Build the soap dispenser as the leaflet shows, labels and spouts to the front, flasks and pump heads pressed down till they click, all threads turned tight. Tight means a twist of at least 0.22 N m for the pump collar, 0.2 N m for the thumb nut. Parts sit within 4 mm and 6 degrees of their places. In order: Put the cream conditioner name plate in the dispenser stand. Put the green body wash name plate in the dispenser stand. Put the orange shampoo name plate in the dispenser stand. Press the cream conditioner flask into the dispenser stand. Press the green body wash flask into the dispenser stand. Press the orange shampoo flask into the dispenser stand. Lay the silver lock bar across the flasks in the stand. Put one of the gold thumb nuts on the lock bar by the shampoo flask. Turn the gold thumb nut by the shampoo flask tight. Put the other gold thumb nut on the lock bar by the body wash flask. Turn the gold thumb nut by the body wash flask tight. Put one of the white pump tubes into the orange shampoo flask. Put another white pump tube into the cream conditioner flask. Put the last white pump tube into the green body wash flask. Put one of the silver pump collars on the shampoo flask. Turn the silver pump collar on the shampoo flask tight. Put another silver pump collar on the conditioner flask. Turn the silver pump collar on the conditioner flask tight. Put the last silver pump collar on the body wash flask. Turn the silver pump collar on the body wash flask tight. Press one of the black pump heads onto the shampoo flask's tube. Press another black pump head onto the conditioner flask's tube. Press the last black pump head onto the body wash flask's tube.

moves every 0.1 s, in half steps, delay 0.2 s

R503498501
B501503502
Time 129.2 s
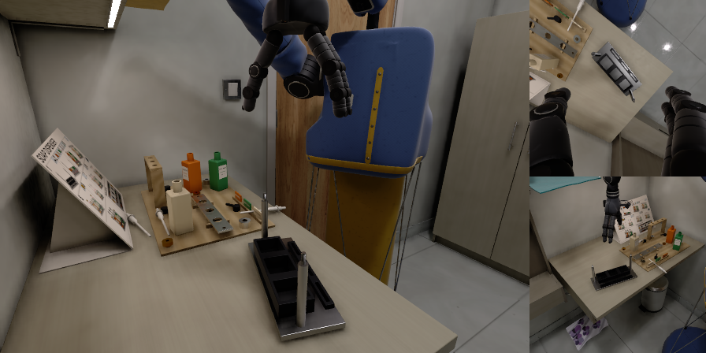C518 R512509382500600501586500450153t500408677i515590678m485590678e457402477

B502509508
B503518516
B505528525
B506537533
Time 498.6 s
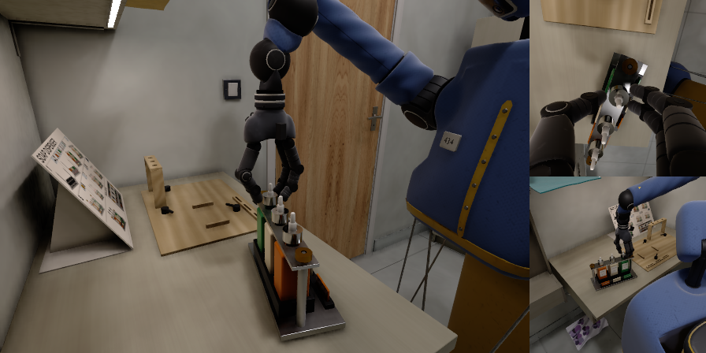C518 R502556396500600500576500565036t500470676i515529678m485528678e519427497

R505496497500402500500e517480493
R504498498500404500500
R504496498500404500500
R504498500500404500500e515482494
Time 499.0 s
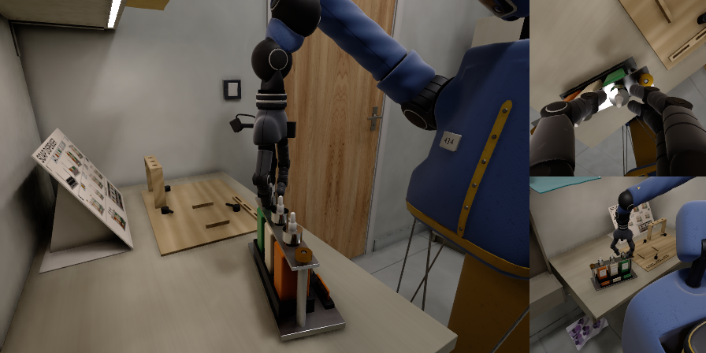C518 R503556396500600501512499599036t500470676i515529678m485528678e523422494

R504498500500402500500
R504498500501402502500
R504500500498404501500e514484492
R503500501500404500500
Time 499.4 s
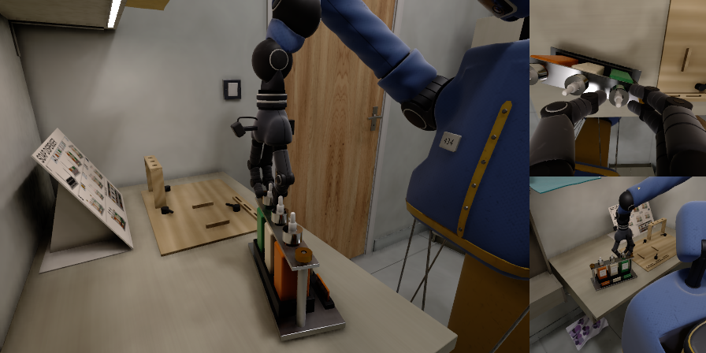C518 R503556396500600500442500582036t500470676i515529678m485528678e526418492

R503498501500404500500
R503500501500402500500e515486490
R503500501500424500500
R504498498500464500500
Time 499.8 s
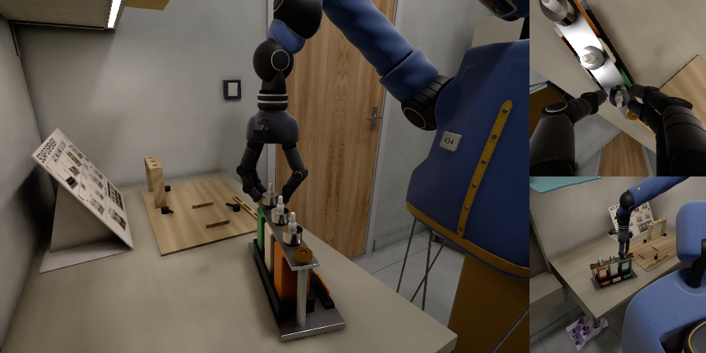C518 R503557396500600500403500523036t500470676i515529678m485528678e530414490

hold
hold
hold
hold
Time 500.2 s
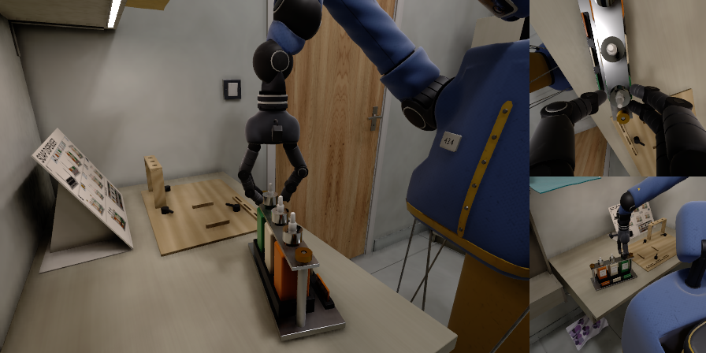C518 R503557396500600500400500497036t500470676i515529678m485528678e531413490

Rt500505500i500495500m500495500
R502498499501504502500
R502498499501508502500i500495500m500495500
R504498498500510500500t500501500i500499500m500499500
R504498498500516500500t500503499i500498499m500498499
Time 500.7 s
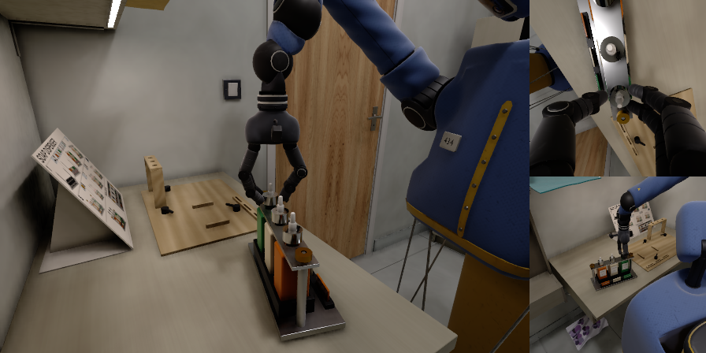C518 R503557396500600500400500500029t500474676i515525678m485525678e531413489

R504498498500526500500t500506498i500495498m500495498
R504498498500546500500t500508497i500494498m500494498
R501498497500566500500i500494498e484516508
R501498497500582500500t500507498i500493499m500494499
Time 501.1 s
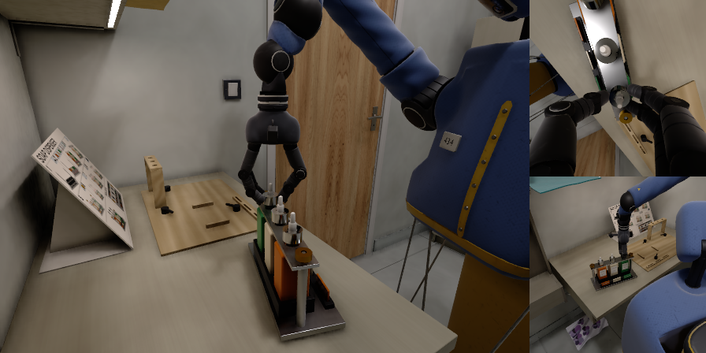C518 R503557396500600500401500516026t500476676i515524678m485524678e529415491

R501498497500594500500i500494498e481522510
R501498497500598500500
R501498497500598500500e479522511
R501498497500598500500
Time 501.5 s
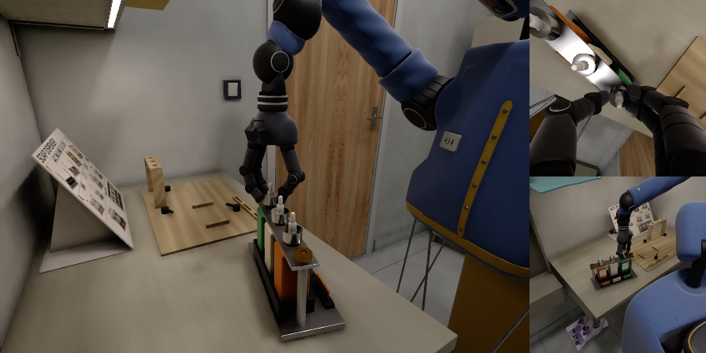C518 R503557396500600500430500572025t500476676i515523678m485523678e526419493

R501498497500596500500
R501498497500596500500e482524509
R502498499500598500500
R500498500500600500500e482522509
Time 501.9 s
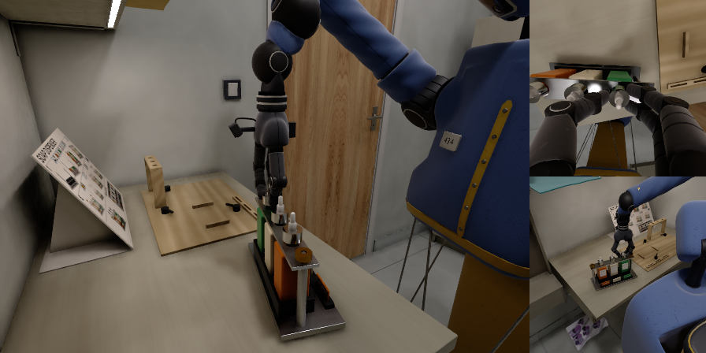C518 R503557396500600500496500600025t500476676i515523677m485523678e522423495

R500498500500598500500
R502498499500598500500
R502498499500596500500e485524510
R501498502500596500500
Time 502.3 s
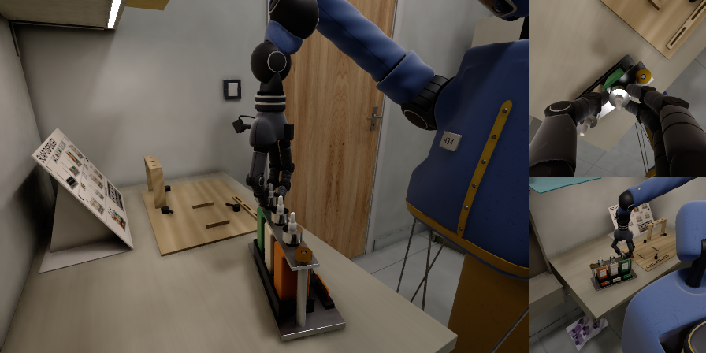C518 R502558396500600500565500576025t500475676i515523677m485523678e518428497

R503498501500598500500e484522508
R503498501500598500500
R503498501500598500500e486522508
R503498501500598500500
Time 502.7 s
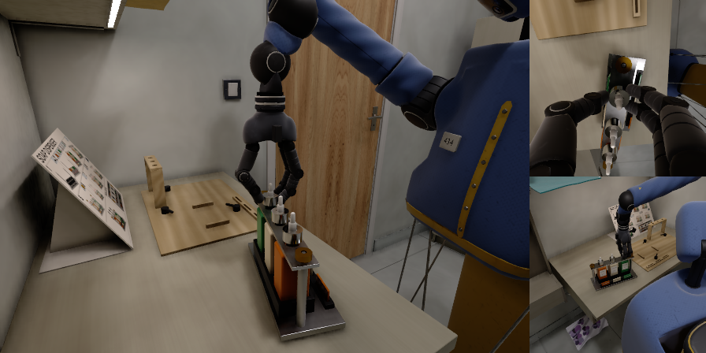C518 R502558396500600500599500513025t500475676i515523677m485523678e515433499

R503498501500598500500e486522508
R503498501501596497500
R504498500499596498500e489522508
R505498502500598500500
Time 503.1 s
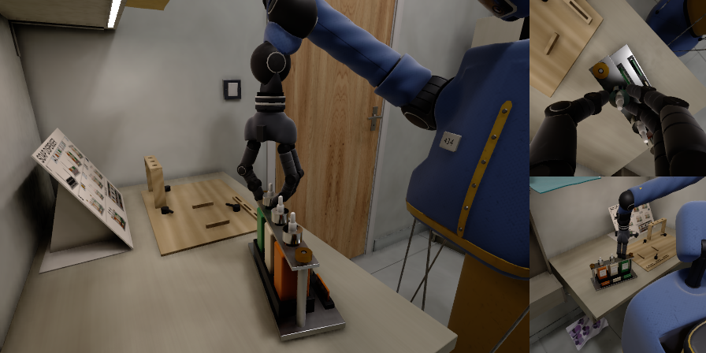C518 R502558397500600500582500443025t500476676i515523677m485523678e512437501

R504498500500598500500e488520507
R504498500500596500500
R504498500500596500500e488522507
R505498497499594498500
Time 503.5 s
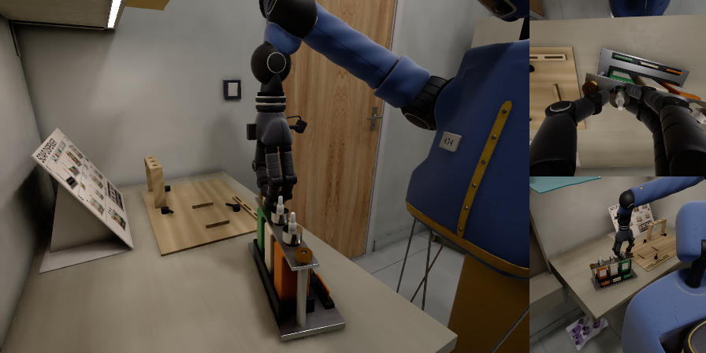C518 R502558397500600500523500403025t500476676i515523677m485523678e510441502

R505498497499592498500e491520505
R504498498500592500500
R505498497500594500500e489518501
R504498498500586500500
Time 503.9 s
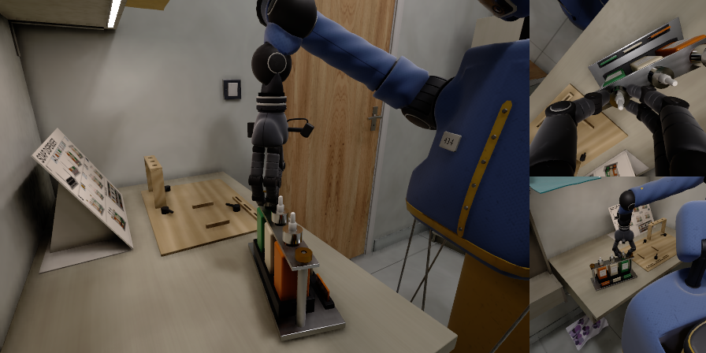C518 R503558397500600499454500411025t500476676i515523677m485523678e508445503

R504498498500552500500
hold
R502498499
hold
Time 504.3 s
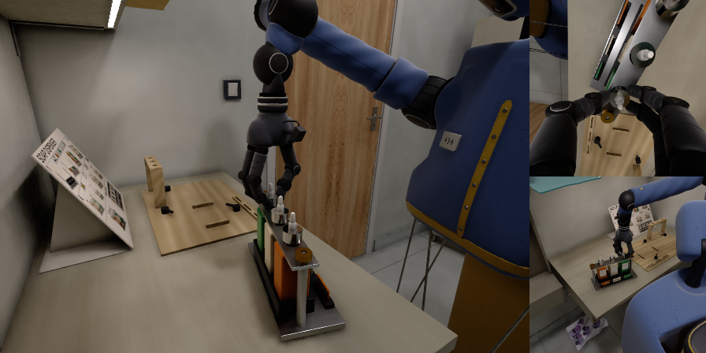C518 R503558397500600500418500443025t500476676i515523677m485524678e507447503

Rt500505498i500496499m500495498e504496503
R502498499500496500500t500501500i500499500m500499500e507488501
R502498499500488500500t500499500i500501500m500501500e513478500
R503496501500470500500t500498500i500502500m500503500e519470497
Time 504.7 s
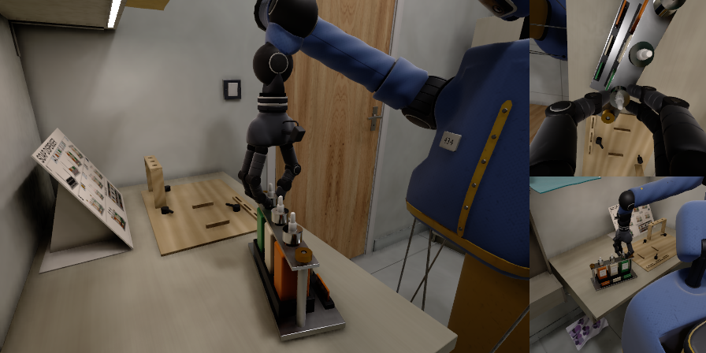C518 R503558397500600500418500443025t500476676i515523677m485523678e508445503

R503494501500448500500t500497500i500504500m500504500
R502494499500426500500t500497500m500504500e511482499
R499494498500410500500
R499494498501404502500t500498500m500502500e512482496
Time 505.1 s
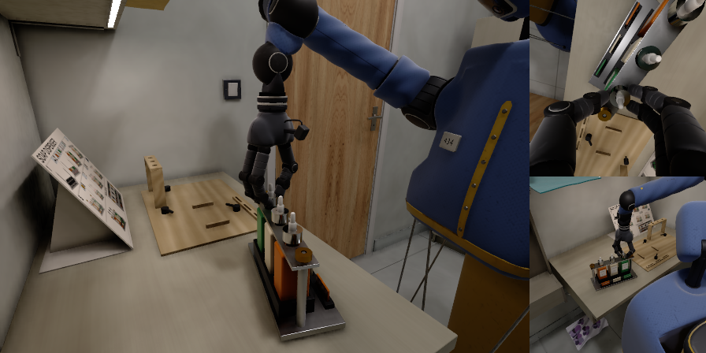C518 R503558397500600500438500422031t500473676i515527678m485527678e511439502

R502496499501404502500t500498500
R502496499500406500500i500501500e510484497
R499498498500412500500
R501498497500414500500t500499500e499502498
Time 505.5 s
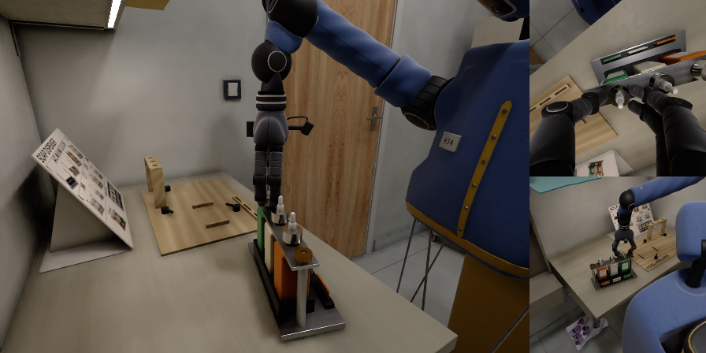C518 R503557397500600500505500400036t500471676i515528678m485529678e514435501

R501498497501410502500
R501496497501406502500
R501496497501404502500e508484494
R503498496500404500500
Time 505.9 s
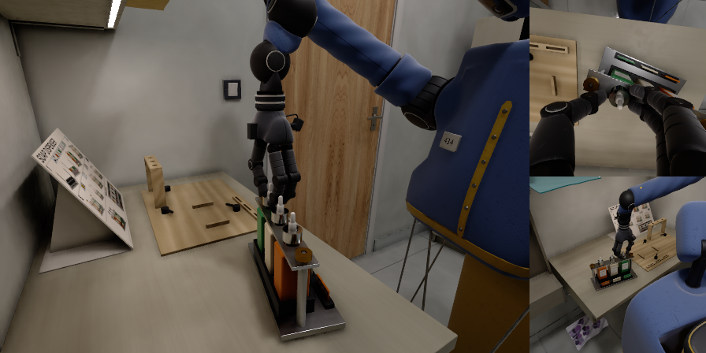C518 R502557397500600500567500425037t500470676i515529678m485529678e515434500

R503498496500404500500e511482492
R501498497501404502500
R503496496501402502500
R503496496500404500500e513482491
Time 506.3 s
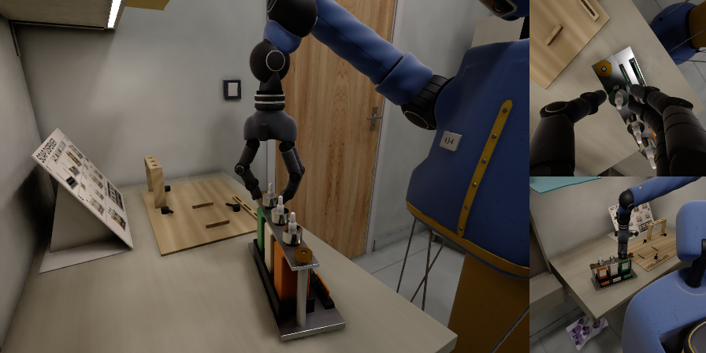C518 R502557397501600500599499489037t500470676i515529678m485529678e518429498

R503498496500404500500
R504498495500404500500
R505498497500404500500e514482492
R504498498501402502500
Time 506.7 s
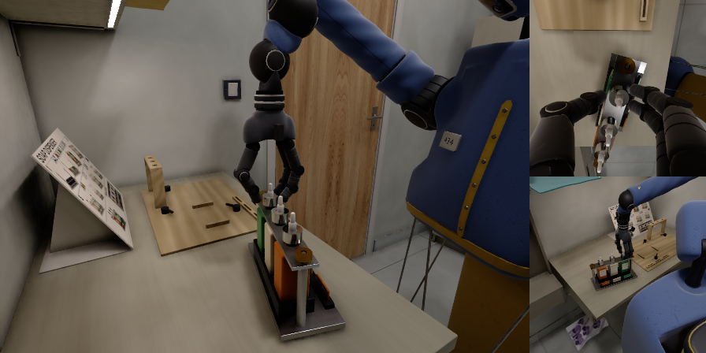C518 R502557396500600500582499558037t500470676i515529678m485529678e520425496

R505496497499402503500e516480492
R505496497500404500500
R504496498500404500500e516482492
R502498499500404500500
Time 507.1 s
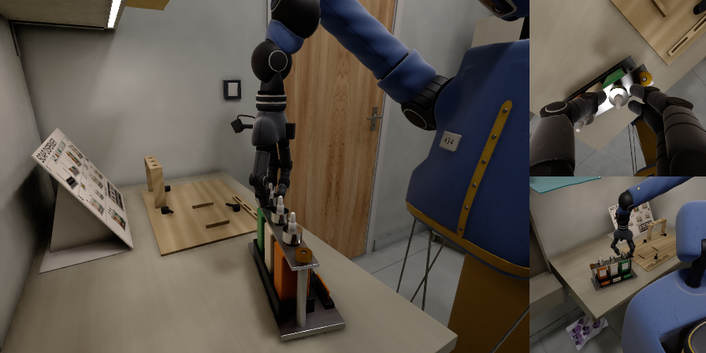C518 R503557396500600500522500598037t500470676i515529678m485529678e524420493

R504498500500404500500e517482493
R504500500500402500500
R504498500500402500500
R504500500500404500500e515482490
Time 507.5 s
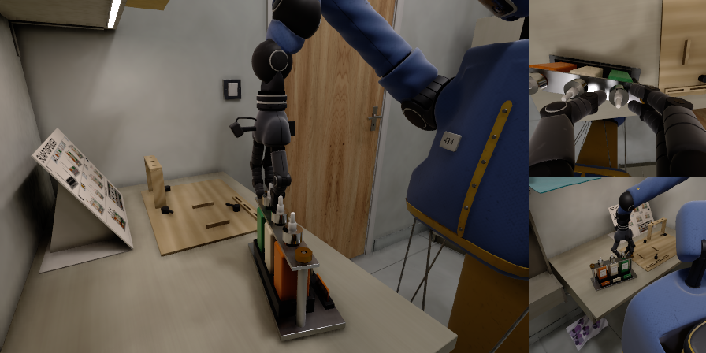C518 R503557396500600500452500588037t500470676i515529678m485529678e528415491

R504500500498404501500
R503500501501404502500
R503500501501408502500e518484486
R502500499500440500500
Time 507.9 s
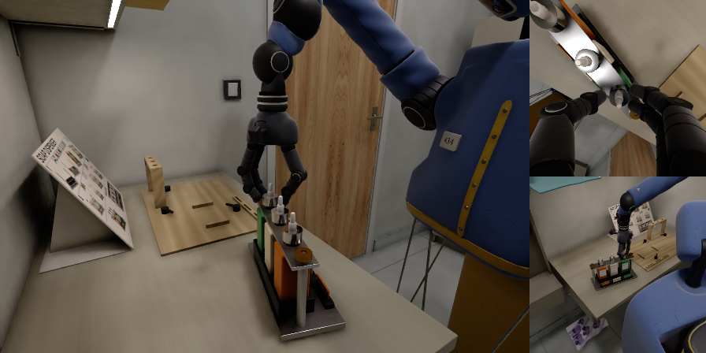C518 R503558396500600500405500532037t500470676i515529678m485529678e532411488

R504498498500478500500
hold
hold
hold
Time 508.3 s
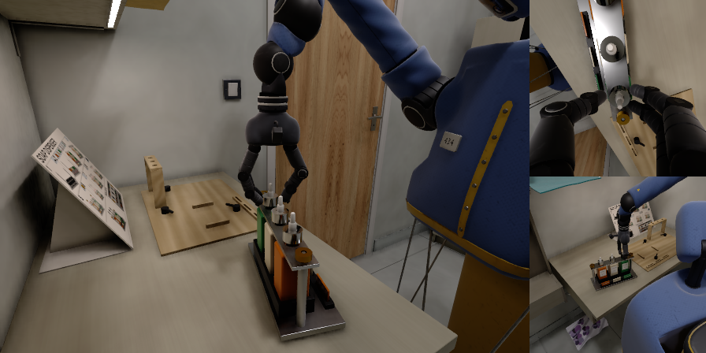C518 R503558397500600500400500497037t500470676i515529678m485529678e534410487

hold
R502498499500502500500t500504500i500496500m500495500
R502498499500504500500
R504496498500506500500t500504500i500496500m500495500
R504496498500510500500t500504500i500496500m500495500
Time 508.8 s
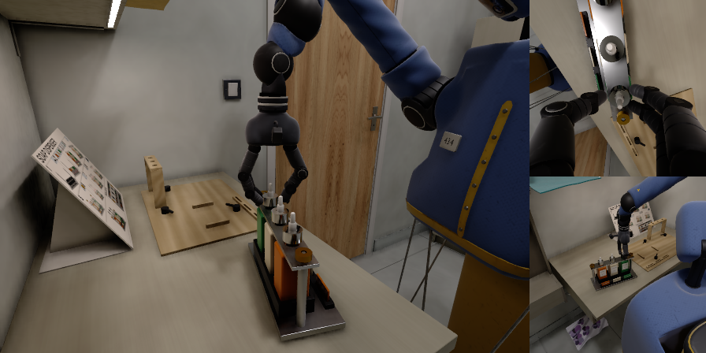C518 R503558397500600500400500499032t500472676i515526678m485526678e534410487

R504498498500518500500t500504500i500499500
R501498497500528500500t500505498i500496498m500495498
R501498497500546500500t500514494i500488496m500488495
R503498496500566500500t500523490i500481493m500481492e486514508
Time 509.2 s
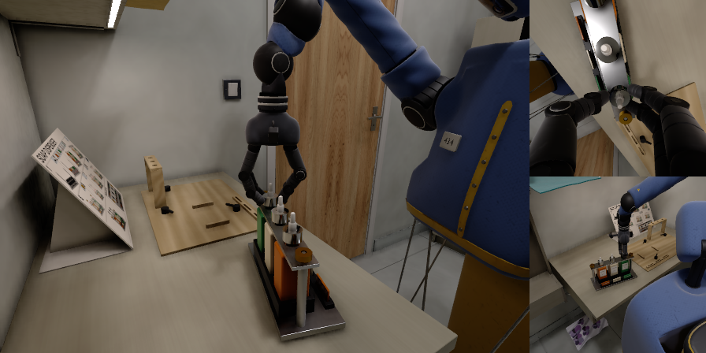C518 R503558396500600500401500512026t500476676i515525678m485523678e533411488

R503498496500580500500t500524490m500481493
R503496496500590500500t500524490i500482494m500481493
R501496497500596500500t500525489i500481493m500480493e477522512
R501498497500598500500t500524490
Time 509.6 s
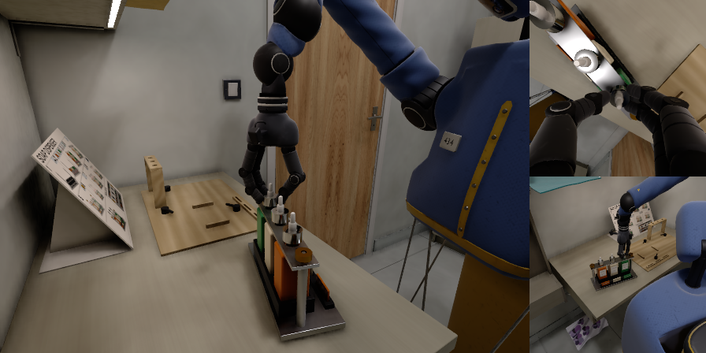C518 R503558396500600500424500565022t500478675i515523677m485522677e529415490

R501498497500600500500i500482494m500481493e479524511
R499496498500600500500
R499498498500600500500t500523490m500482493e479524511
R500498500500600500500
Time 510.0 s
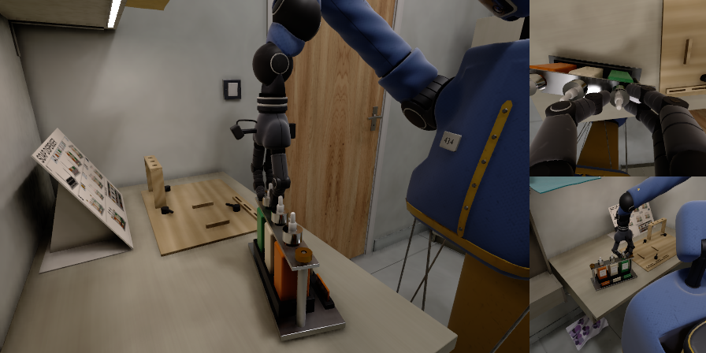C518 R503558396500600500488500599022t500477676i515522677m485521677e525419492

R500498500500600500500t500522491i500484495m500483494e482524512
R500498500500598500500
R500496500500596500500t500521491i500485495m500484494e482524512
R501498502500594500500
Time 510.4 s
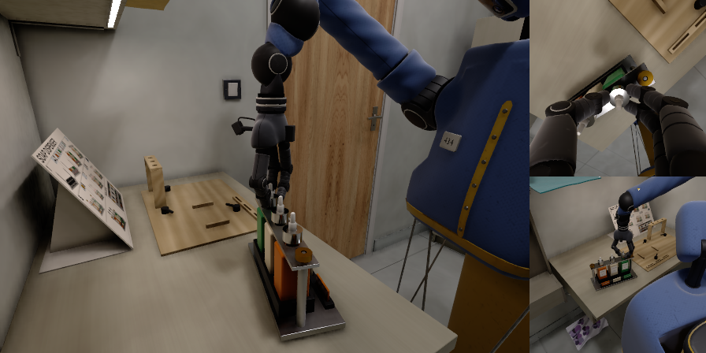C518 R502558396500600500559500581022t500477676i515522677m485521677e521424495

R501498502500596500500t500520492e483522511
R501498502500596500500
R502498504500594500500e484522513
R502498504500596500500
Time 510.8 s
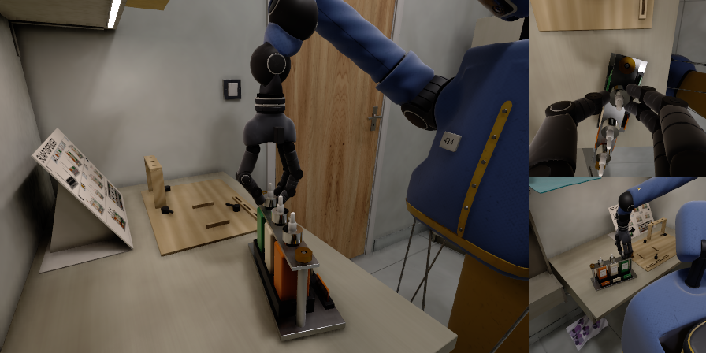C518 R502558396500600500597500522023t500477676i515522677m485521677e518429497

R504498503500596500500e486522512
R504498503500596500500
R504498503500596500500e486522512
R505498502500594500500
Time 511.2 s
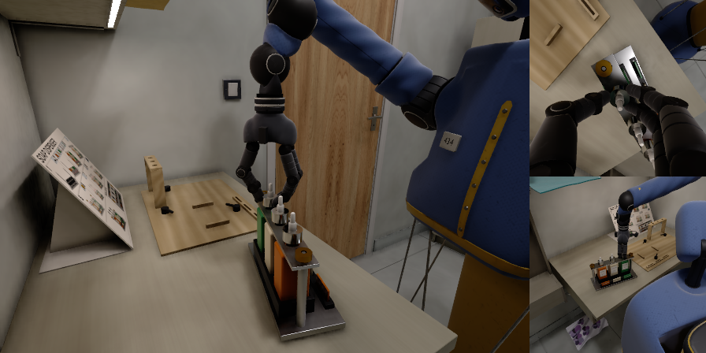C518 R502558396500600500588500452023t500477676i515522677m485522677e515433499

R505498502500594500500e487520509
R505498502500584500500
R505498502500558500500
R504498500500536500500
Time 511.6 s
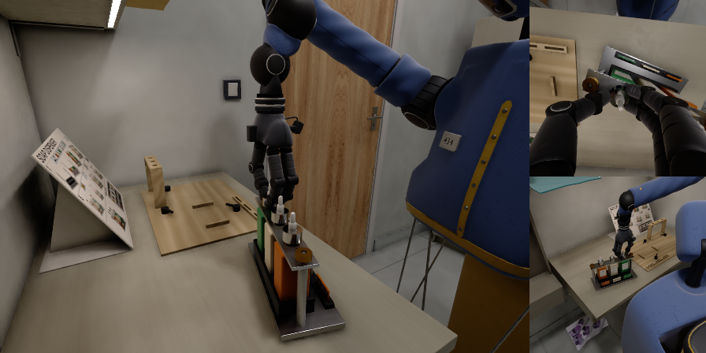C518 R502558397500600500538500407022t500477676i515522677m485522678e512437501

R504498500500528500500e498504501
R504498500500526500500t500519492i500485495m500484495
R506498499500526500500
R504498500502528499500
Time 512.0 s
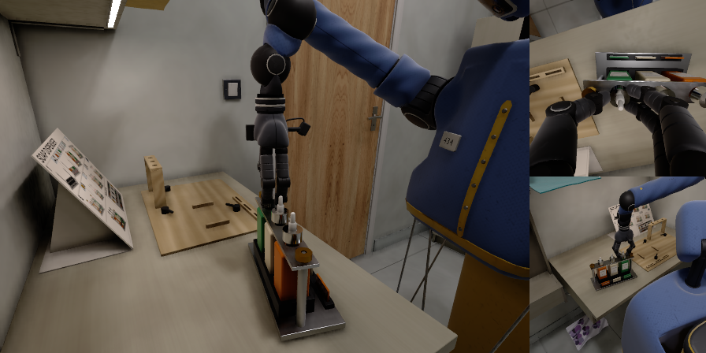C518 R502558397500600499514499401023t500477676i515523677m485522678e512438502

R504498500502528499500
R506498499500526500500t500518493i500485495
R506498499500526500500m500485495
R506498499500526500500i500486495e498502501
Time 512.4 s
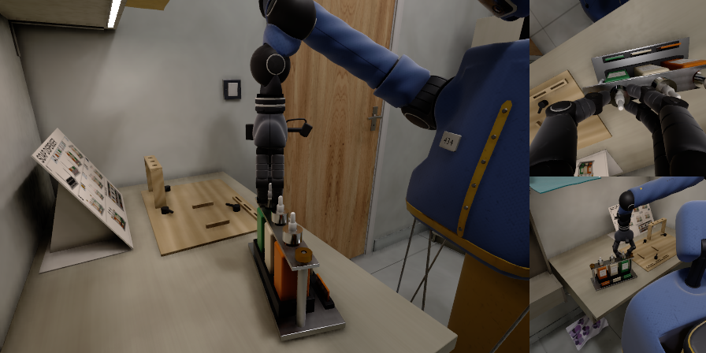C518 R502558397500600500493500400023t500477676i515523677m485522678e511440502

R506498499500526500500
R506498499500528500500
R506498499502528499500
R505498497502524499500
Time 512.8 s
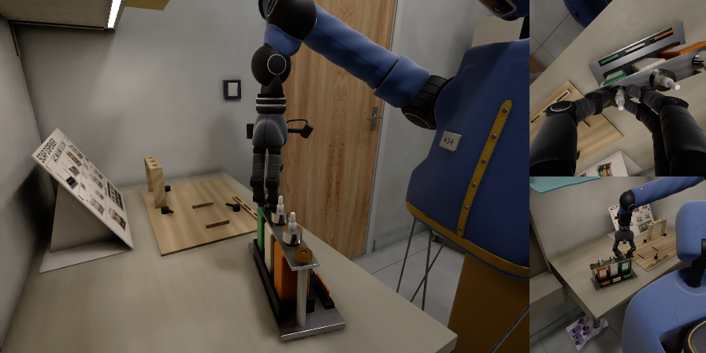C518 R503558397500600499472499404023t500478676i515523677m485522678e510441503

R505498497500518500500
R504498498500500500500
R502498499
hold
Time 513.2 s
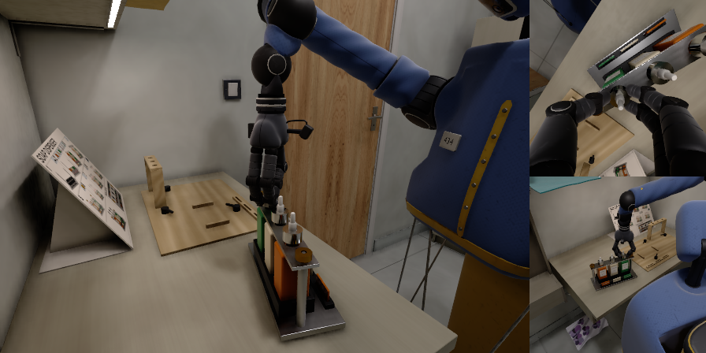C518 R503558397500600499462499407023t500478676i515523677m485523678e510442503

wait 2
R504496498t500515494i500488496m500486495
R504494498t500507497i500494498m500494498
R504490498t500499500i500501500m500501500
R504484498t500498500i500502500m500502500
R504474498t500497500i500503500m500502500
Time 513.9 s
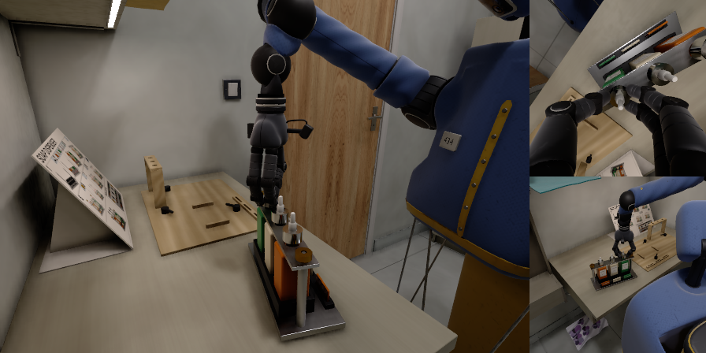C518 R503558397501600499464500407025t500476676i515523678m485524678e510441503

R502464499t500497500i500503500m500503500
R502450499t500496500i500504500m500505500e525464505
R499442503500498500500t500496500e544438501
R494448514500496500500t500497501e541448512
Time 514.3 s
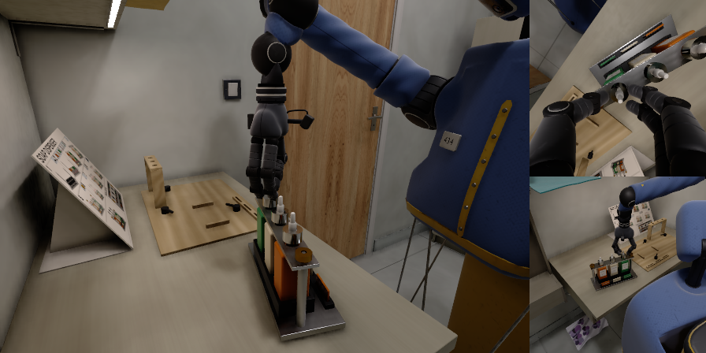C518 R503551397501600499463500407032t500473676i515527678m485527678e513437504

R485464531500494500500t500498501
R471488556500488500500
R460508578502484499500t500499500i500501500e512514564
R460526590503482501500e511520571
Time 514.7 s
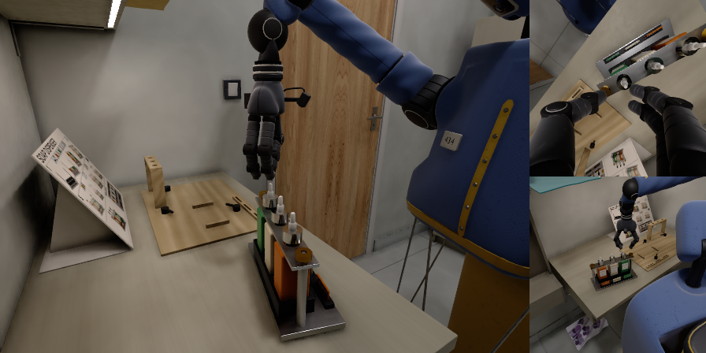C518 R499543404501600499469499405037t500470677i515529678m485530678e520430510

R463536592501480502500e508528575
R466544593501480502500e506534579
R467550595501480502500e507538576
R470554593501480502500e508540570
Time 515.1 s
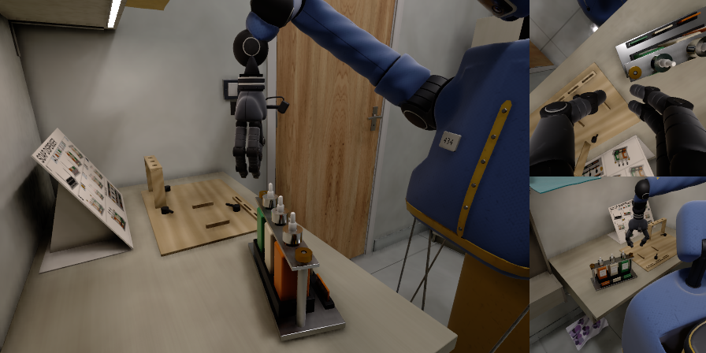C518 R490551425501600499483499401038t500469677i515529678m485530678e522435526

R470556589501482502500e503556573
R469560587501482502500e499564571
R469566587501482502500e503558564
R471570581502482504500e504550554
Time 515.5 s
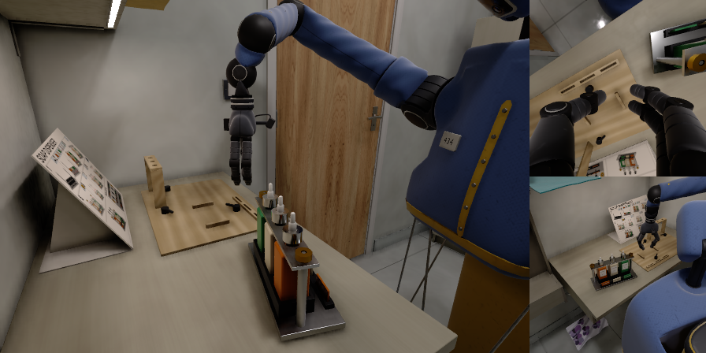C518 R483564445501600499498499400038t500469677i515529678m485530678e524446542

R473570573504484503500e501548545
R480562552503488501500e497542529
R488550529e494532514
R495532512501498502500
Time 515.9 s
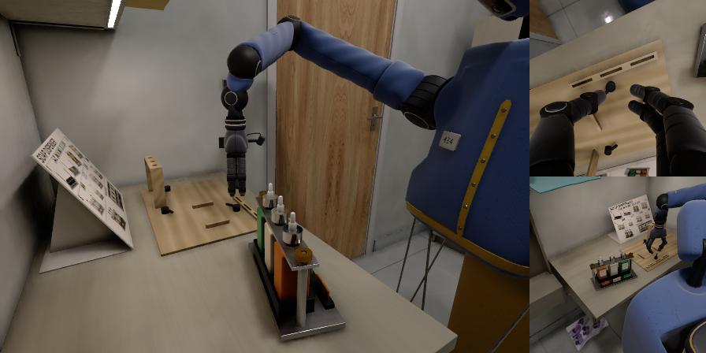C518 R477580461501600500509499400038t500469677i515529678m485530678e524456552

R501518502
R504508498
hold
hold
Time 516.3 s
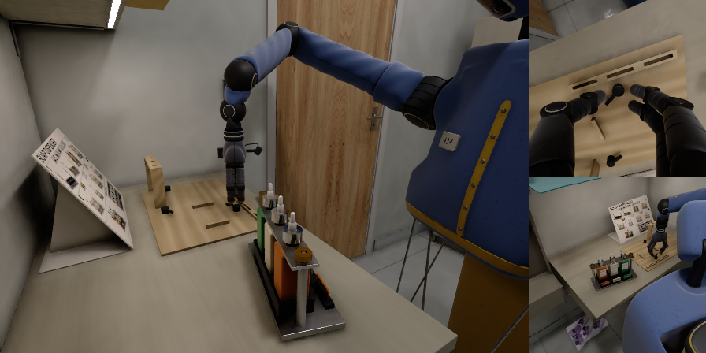C518 R476585463500600500510500401038t500469677i515529678m485530678e523459553

hold
hold
R501496497
hold
R501496497
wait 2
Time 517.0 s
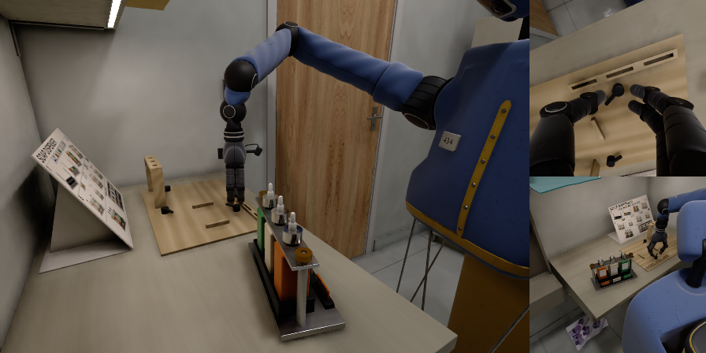C518 R476585462500600500510500401038t500469677i515529678m485530678e523459553

hold
R502506499t500505500i500496500m500494499
R501518502
R501526502t500505500i500496500m500494500
R503528501t500505500i500496500m500496500e489534508
R504522498t500505500i500496500m500496500e488540511
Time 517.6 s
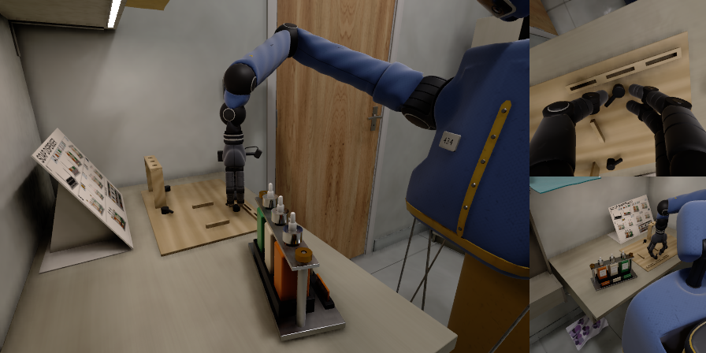C518 R476589463500600500510500401029t500474676i515526678m485524678e522461553

R502514499t500505500i500496500m500495500e491534509
Rt500505500i500496500m500495500e496522509
R504500498t500505500i500496500m500496500
Rt500505500i500496500m500495500
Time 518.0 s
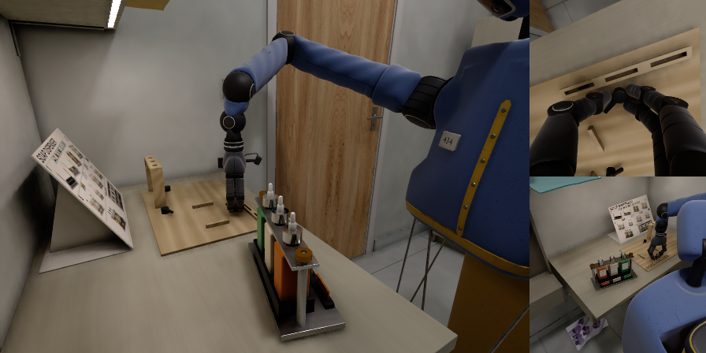C518 R476593463500600500510500401019t500479676i515522678m485519678e520467554

Rt500499500i500501500m500495500
R502498499t500501500i500499500m500499500
Rt500511495i500492497m500494497
Rt500521491i500484494m500487494
